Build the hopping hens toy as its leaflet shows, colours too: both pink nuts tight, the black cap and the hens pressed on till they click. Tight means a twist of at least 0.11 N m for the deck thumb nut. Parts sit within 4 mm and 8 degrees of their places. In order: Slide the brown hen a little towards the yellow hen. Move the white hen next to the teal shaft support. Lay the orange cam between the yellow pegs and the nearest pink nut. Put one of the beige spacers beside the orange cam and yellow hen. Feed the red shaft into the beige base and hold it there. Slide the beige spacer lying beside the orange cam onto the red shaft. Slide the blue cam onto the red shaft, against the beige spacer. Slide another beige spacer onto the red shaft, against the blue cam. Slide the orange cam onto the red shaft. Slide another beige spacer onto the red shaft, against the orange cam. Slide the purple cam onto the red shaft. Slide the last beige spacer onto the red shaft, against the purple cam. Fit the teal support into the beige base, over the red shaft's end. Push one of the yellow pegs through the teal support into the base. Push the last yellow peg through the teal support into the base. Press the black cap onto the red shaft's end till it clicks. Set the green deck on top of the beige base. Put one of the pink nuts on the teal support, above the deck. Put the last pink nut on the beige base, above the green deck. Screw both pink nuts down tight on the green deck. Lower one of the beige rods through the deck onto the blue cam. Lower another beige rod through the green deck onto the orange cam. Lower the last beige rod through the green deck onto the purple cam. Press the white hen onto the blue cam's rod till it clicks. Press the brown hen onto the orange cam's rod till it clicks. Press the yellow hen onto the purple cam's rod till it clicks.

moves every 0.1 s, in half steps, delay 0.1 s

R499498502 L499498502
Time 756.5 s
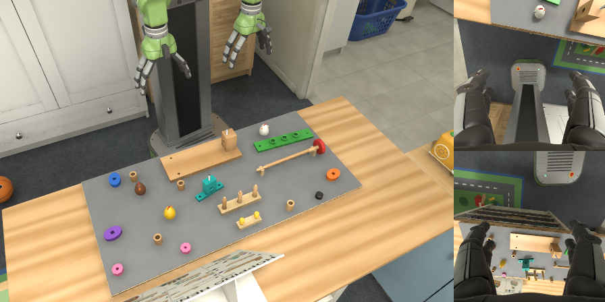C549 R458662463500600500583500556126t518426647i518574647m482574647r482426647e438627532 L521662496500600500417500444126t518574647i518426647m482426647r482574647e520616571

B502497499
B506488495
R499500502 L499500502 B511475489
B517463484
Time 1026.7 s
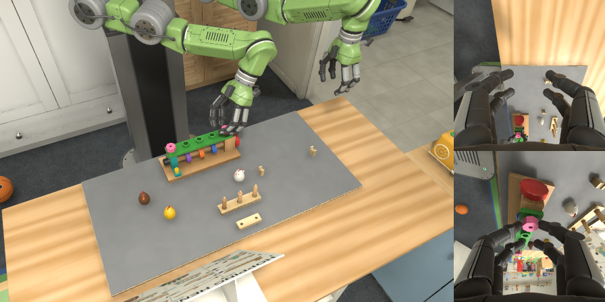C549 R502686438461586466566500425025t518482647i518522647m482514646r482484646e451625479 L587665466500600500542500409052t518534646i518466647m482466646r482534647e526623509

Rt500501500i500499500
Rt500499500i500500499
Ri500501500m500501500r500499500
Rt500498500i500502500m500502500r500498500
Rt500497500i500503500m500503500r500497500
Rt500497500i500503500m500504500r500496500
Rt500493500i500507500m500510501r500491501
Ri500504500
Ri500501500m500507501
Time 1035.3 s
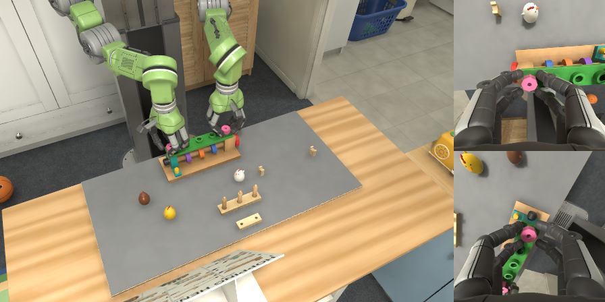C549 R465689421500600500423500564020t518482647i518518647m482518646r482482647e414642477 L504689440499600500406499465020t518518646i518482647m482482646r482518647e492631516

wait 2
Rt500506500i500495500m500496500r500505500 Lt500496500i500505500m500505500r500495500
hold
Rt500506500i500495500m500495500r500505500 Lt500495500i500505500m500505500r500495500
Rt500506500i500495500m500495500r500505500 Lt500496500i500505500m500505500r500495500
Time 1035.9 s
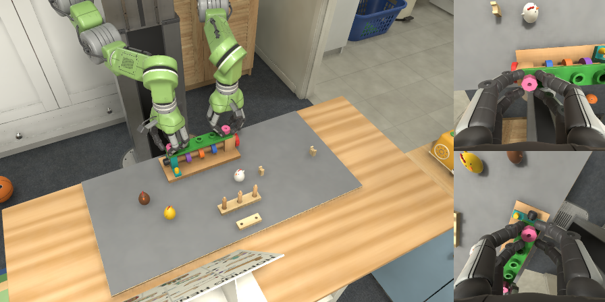C549 R465689421500600500423500564013t518486647i518515647m482516646r482485647e414642477 L504689440499600500406499465014t518515646i518485647m482485647r482515647e492631516

Rt500506499i500495500m500495500r500505500 Lt500496500i500505500m500505500r500495500
Rt500506499i500495500m500495500r500505500 Lt500496500i500505500m500505500r500495500
Rt500505500i500494500m500495500r500505500 Lt500495500i500506500m500505500r500495500
Ri500494500m500495500r500505500 Lt500495500i500506500m500505500r500495500
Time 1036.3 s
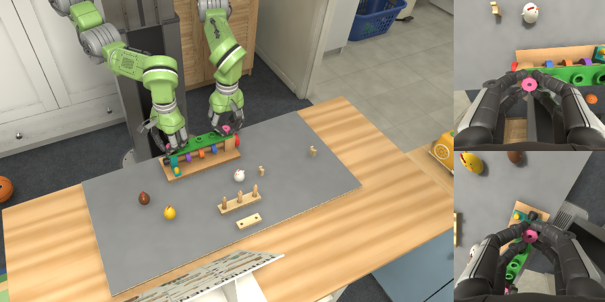C549 R465689421500600500423500564001t518493647i518510647m482510647r482490647e414642477 L504689440499600500406499465005t518511647i518490647m482491647r482509647e492631516

Rm500495500 Lt500495500i500505499r500496500
Rt500505498i500493497m500494498r500506498 Lt500497499i500507497m500505498r500494498
Rt500506497i500491496m500493497r500508497 Lt500493497i500512495m500511495r500489495
Ri500492496r500507497 Lt500491495i500515493m500514493r500486493
Rt500506497i500491496m500493497r500508497 Lt500492497i500512495m500512495r500488495
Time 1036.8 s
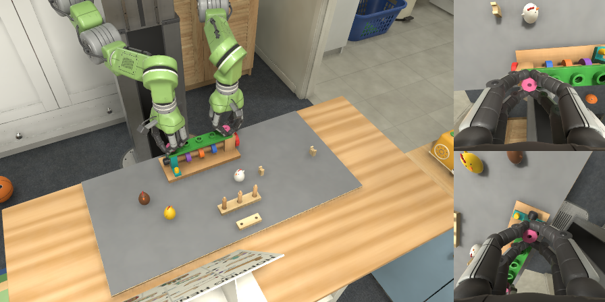C549 R465689421500600500423500564000t518494647i518507648m482507647r482494647e414642477 L504689440499600500406499465000t519506647i518494647m482494647r482506647e492631516

Rt500507497i500490496m500492497r500509496
R499498502500524500500 L499498502500524500500
R499498502500564500500m500492496 L499498502500566500500m500511495e500516496
R499498502500596500500 L499498502500596500500
R499498502500608500500 L499500502500608500500m500511495
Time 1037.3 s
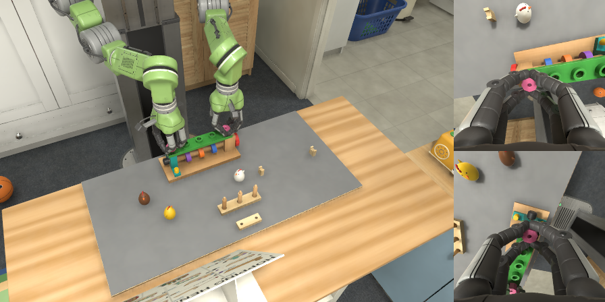C549 R465689421500600500438500578000t519495647i518506647m482507647r482494647e414641477 L504689440499600500401499485000t519506647i518494647m482495647r482506647e492632516

R499498502500610500500t500508496i500488494m500490495r500510495 L498500504500608500500t499492496i500514494m500512494r500487494
R499498502500608500500t500509496i500487494m500489495r500511495 L498498504500608500500i500515493m500514494r500485493
R499498502500608500500t500510495i500486493m500488494r500512494 L499498502500610500500t499491495m500514493
R499498502500610500500m500487494r500513494 L499500502500610500500i500516492m500515493r500484492
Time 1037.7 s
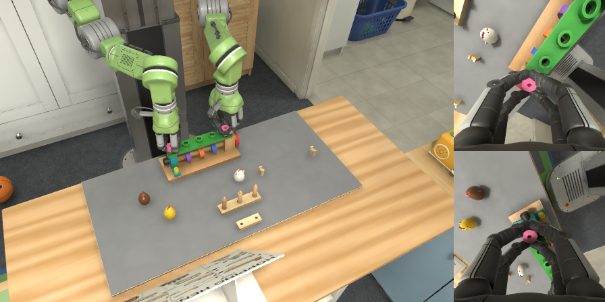C549 R465689421500600500511500599000t519495647i518506647m482507646r482495647e414637477 L504689440500600500419500558000t519505647i518494647m482494647r482506647e492635516

R499498502500610500500 L499498502500608500500
R499498502500610500500i500485493 L499498502500608500500
R499498502500608500500 L499498502500610500500t500491496
R499498502500608500500 L499498502500610500500
